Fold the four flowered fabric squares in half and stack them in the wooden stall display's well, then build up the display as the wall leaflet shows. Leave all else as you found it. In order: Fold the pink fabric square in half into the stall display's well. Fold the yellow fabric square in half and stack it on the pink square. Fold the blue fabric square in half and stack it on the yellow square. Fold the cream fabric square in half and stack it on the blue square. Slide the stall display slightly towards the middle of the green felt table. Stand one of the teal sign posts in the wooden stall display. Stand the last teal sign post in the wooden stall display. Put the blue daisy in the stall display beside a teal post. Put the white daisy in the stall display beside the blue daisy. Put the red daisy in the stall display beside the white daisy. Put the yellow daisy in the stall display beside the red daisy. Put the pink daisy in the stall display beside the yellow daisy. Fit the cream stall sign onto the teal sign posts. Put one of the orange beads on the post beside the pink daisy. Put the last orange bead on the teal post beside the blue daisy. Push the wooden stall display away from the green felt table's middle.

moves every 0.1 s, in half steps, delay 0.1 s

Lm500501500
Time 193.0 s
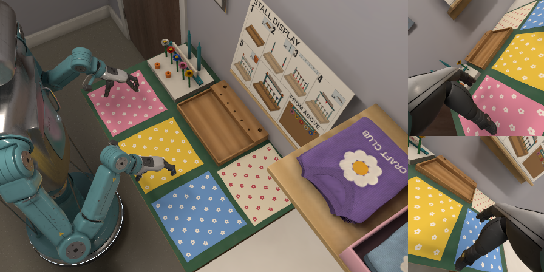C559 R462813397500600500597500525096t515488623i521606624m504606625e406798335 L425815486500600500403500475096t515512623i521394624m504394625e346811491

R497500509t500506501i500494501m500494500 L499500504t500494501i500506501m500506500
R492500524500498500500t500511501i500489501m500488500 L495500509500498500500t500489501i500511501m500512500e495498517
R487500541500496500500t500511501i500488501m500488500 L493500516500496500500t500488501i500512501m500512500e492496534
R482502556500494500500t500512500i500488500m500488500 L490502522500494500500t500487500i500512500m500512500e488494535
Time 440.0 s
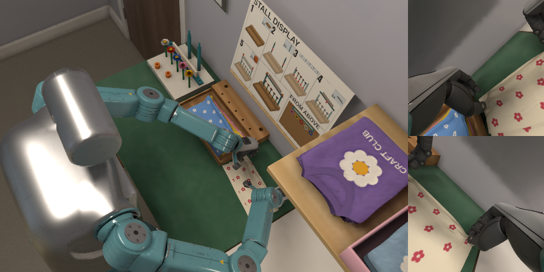C559 R571842384500600500586500552000t514534623i521545624m505544624e525769307 L545837427499600500414499448022t516469623i521435624m504430625e457772441

L509502505t499509502
hold
hold
hold
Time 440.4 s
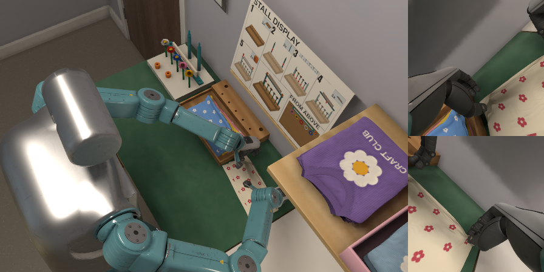C559 R571842384500600500586500552000t514534623i521545624m505544624e525769307 L547837428500600500414500448032t515476625i521430625m504430625e458771439

L502504500t500495499i500501500m500502500
L506508497498500502500t500494499i500504500m500505500
L507510493497500505500t500495500
L509512492i500504500m500504500
L505514495498500502500t500501500i500499500m500499500
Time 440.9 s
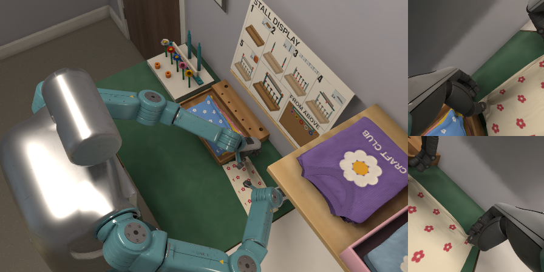C559 R571842384500600500586500552000t514534623i521545624m505544624e525769307 L547839427498600499414498448024t515472624i521432625m504434625e459771436

L504514497498500502500t501494498i500504499m500502499
L502514498t500499500i500501500m500501500
L502514498t500496499i500502500
L500514498t501490497i500505498m500503499
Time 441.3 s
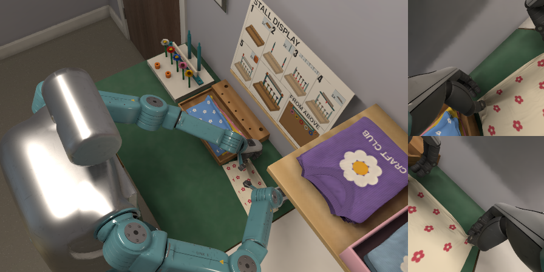C559 R571841384500600500586500552000t514534623i521545624m505544624e525769307 L548841427496600498415496448018t515468623i521435625m504435625e461770432

L500510500t502481494i499511497m500506498
Lt501486496i500509498m500505498
Lt499511503i500495502m500498501
Lt499511504i500494502m500497502
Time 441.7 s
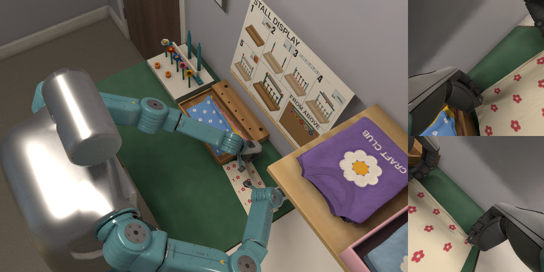C559 R571841384500600500586500552000t514534623i521545624m505544624e525769307 L548844426496600498415496448000t516456620i521442623m504440623e461771429

Lt500505502i500498501m500499501
Lt500506501i500497501m500498501
hold
Li500496501
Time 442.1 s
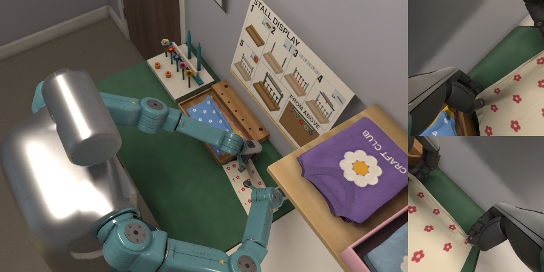C559 R571842384500600500586500552000t514534623i521545624m505544624e525769307 L548843426496600498414496448012t516465623i521438625m504438625e461771429

L500502500
L500504500i501500500
L500504500i500501500
L500504500
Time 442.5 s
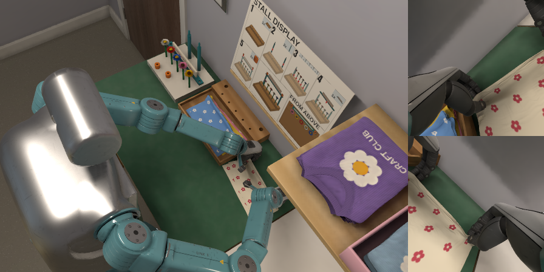C559 R571842384500600500586500552000t514534623i521545624m505544624e525769307 L548844427496600498415496448020t515470624i521434626m504436625e461771429

L500504500
L500504500
L500504500
L500506500
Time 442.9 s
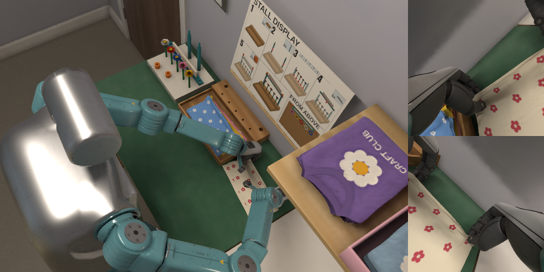C559 R571842384500600500586500552000t514534623i521545624m505544624e525769307 L548845426496600498414496448020t515470624i521435626m504436625e461771428

hold
hold
hold
L498502500500500500500t500496500i500505500m500505500
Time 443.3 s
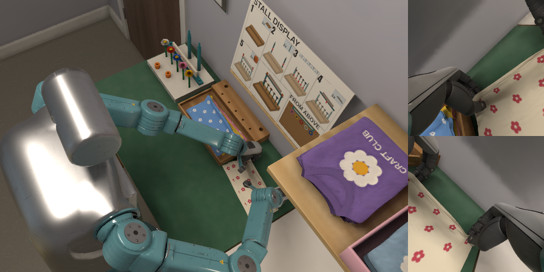C559 R571841384500600500586500552000t514534623i521545624m505544624e525769307 L549845427497600498414496448019t515470624i521436625m504436625e461770427

L498502498
L498504498502500500500i500505500m500505500
Lt500497501i500506500m500506500
L498502500500498500500t500497501m500505500
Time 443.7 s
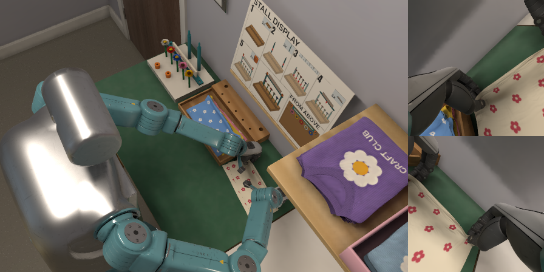C559 R571841384500600500586500552000t514534623i521545624m505544624e525769307 L549845426498600499414497448011t515467624i521440626m504441626e461771428

Lt500496500i500506499m500506499
Lt500494499i500507499m500506499
Lt500493500m500506500
Lt500494500i500505500m500505500
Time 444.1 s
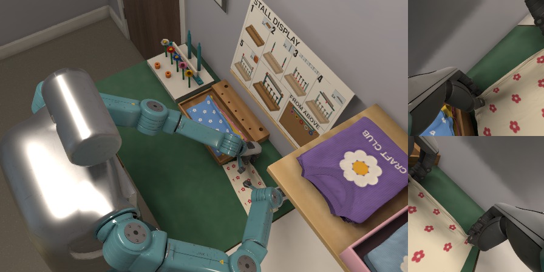C559 R571841384500600500586500552000t514534623i521545624m505544624e525769307 L548845426498600498415497448003t515465625i521446625m504446625e461771428

L498504500i500506499m500506499
Lt500495499i500504499m500503499
Lt502481493i499510495m501507496
Lt503467486i498518491m501511494
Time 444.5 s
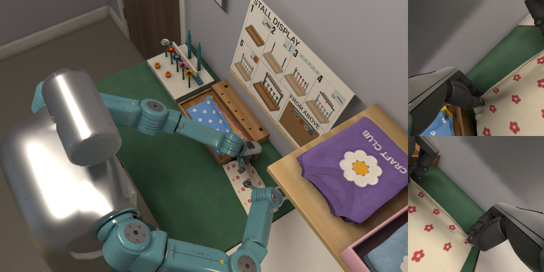C559 R571841384500600500586500552000t514534623i521545624m505544624e525769307 L549845426498600498415497448000t515464626i521449626m504449627e461771428

Lt505458479i497524487m501514492
hold
hold
hold
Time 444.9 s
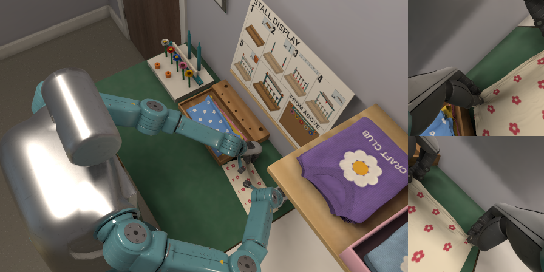C559 R571841384500600500586500552000t514534623i521545624m505544624e525769307 L549844426498600498415498448000t514459625i522449626m504450626e461771428

Lt506463480
hold
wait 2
R502498500 L496502503
R502496502 L496498503500500500500
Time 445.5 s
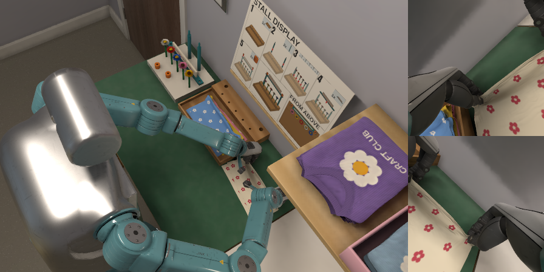C559 R571841384500600500586500552000t514534623i521545624m505544624e525769307 L548844426498600498415497448000t513459625i522450626m504450626e461771428

R500492502 L498492502
R500490502 L498484500502502498500
R502486500 L498476500
R500484500 L498474498502500498500
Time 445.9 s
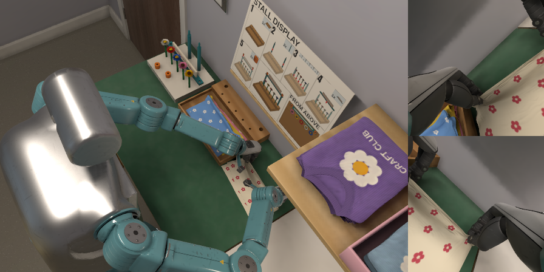C559 R571840384500600500586500552000t514534623i521545624m505544624e525768307 L548842426499600499414498448000t512459625i522451625m504449626e460772432

R500480498 L498470498e499488527
R498474498 L493466497e500482533
R493468497 L489462494e498484535
R491462494 L484460491e494488536
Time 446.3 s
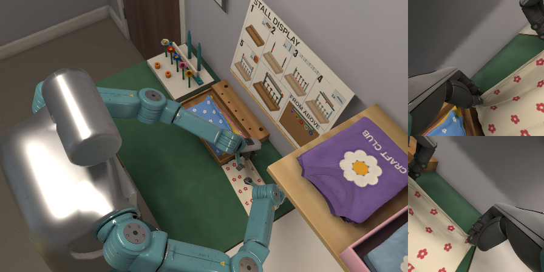C559 R571835384500600500586500552000t514534623i521545624m505544624e526766305 L547835426500600500415500448000t512459625i522451625m504449626e459770438

R488458490 L479458487
R482456489 L475458486
R475458486 L471460485
R471460483 L469460483
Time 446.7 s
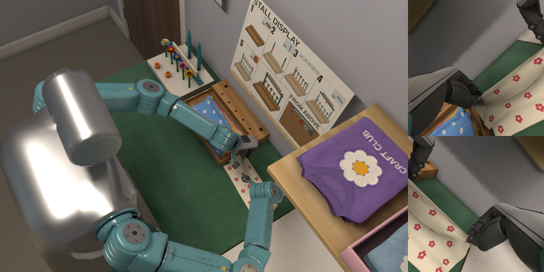C559 R568826382500600500586500552000t514534623i521545624m505544624e526763301 L542827423500600500415500448000t512459625i522451625m504449626e458768445

R466464480 L466462480
R462466478 L464466478
R459470477 L460470479
R457472477 L458472479e492492522
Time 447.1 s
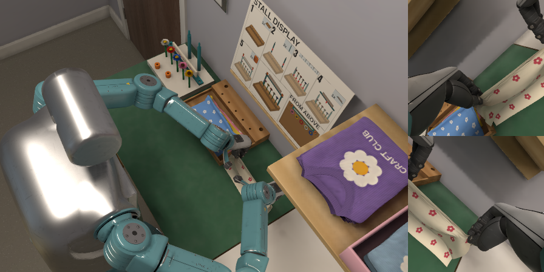C559 R560818378500600500586500552000t514534623i521545624m505544624e526760294 L535819419500600500415500448000t512459625i522451625m504449626e456767451

R452476480 L452476482
R450478482e496484476 L450478482
R451484486 L451484486
R454488492 L454488492
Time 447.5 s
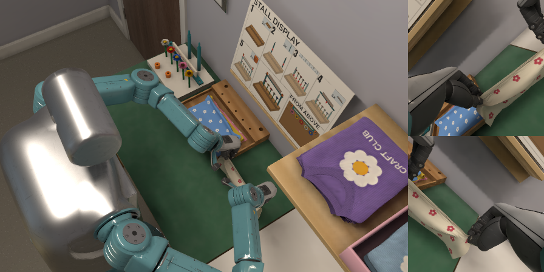C559 R550813373500600500586499552000t514534623i521545624m505544624e524757288 L525814415500600499415500448000t512459625i522451625m504449626e453766456

R456494502 L456492504
R456496514 L456496514
R454498525 L454498525
R453498533 L453498533
